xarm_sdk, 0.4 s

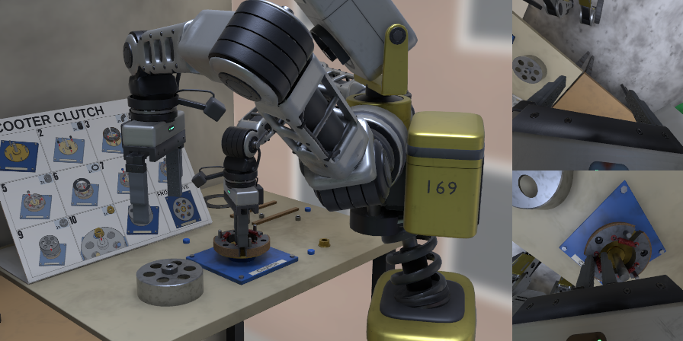R 334 -196 65, 1 0 -100, 52 -86 0, 13. L 319 248 296, 0 0 -100, 0 100 0, 110. Base. Camera -76 1138 618, 26 -92 -28, -96 -27 -1
right.set_servo_cartesian([333.9, -196.2, 65.1, 179.9, -0.4, 31.2])
right.set_gripper_position(103)
left.set_servo_cartesian([318.7, 247.7, 296.4, -180.0, 0.0, 180.0])
left.set_gripper_position(850)
base.move(0.0, 0.0, 0.0)

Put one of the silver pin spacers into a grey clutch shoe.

right.set_servo_cartesian([333.9, -196.2, 83.6, 179.9, -0.4, 31.2])
right.set_gripper_position(100)
left.set_servo_cartesian([318.7, 247.7, 296.5, -180.0, 0.0, 180.0])
base.move(-0.2, 0.0, 0.0)
